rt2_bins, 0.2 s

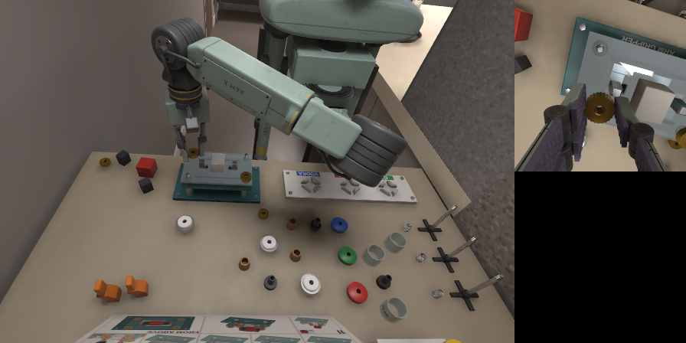R 395 -342 137, 0 0 -100, -26 96 0, 26. Base. Camera 862 -238 571, -68 8 -73, 2 100 9

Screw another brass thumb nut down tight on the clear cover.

0 119 125 128 128 128 128 211 128 128 128
